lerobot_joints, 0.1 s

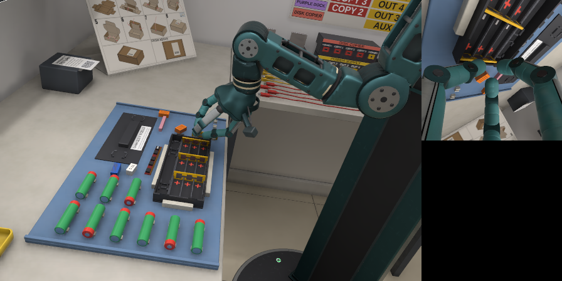R joints 51 3 104 -7 -112 -8, 312 -312 887, 34 -46 -82, 62 -54 56, 18, tips 0 -17 152, 14 8 152, -15 9 152. Torso joints 779. Base. Camera 769 194 1296, -59 -60 -54, -77 62 14
{"j1.pos": 51.3, "j2.pos": 3.1, "j3.pos": 103.6, "j4.pos": -6.7, "j5.pos": -111.6, "j6.pos": -8.4, "grip.pos": 12, "thumb_x.pos": 0.0, "thumb_y.pos": -17.4, "thumb_z.pos": 152.2, "index_x.pos": 14.3, "index_y.pos": 8.2, "index_z.pos": 152.2, "middle_x.pos": -15.2, "middle_y.pos": 8.8, "middle_z.pos": 152.3, "t1.pos": 778.9, "forward.pos": 0.0, "left.pos": 0.0, "turn_left.pos": 0.0}

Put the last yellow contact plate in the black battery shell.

{"j1.pos": 58.2, "j2.pos": 3.8, "j3.pos": 102.8, "j4.pos": 6.5, "j5.pos": -112.3, "j6.pos": 6.1, "grip.pos": 12, "thumb_x.pos": 0.0, "thumb_y.pos": -17.3, "thumb_z.pos": 152.2, "index_x.pos": 14.2, "index_y.pos": 7.7, "index_z.pos": 151.9, "middle_x.pos": -15.0, "middle_y.pos": 8.4, "middle_z.pos": 152.1, "t1.pos": 778.9, "forward.pos": 0.1, "left.pos": 0.0, "turn_left.pos": 0.0}
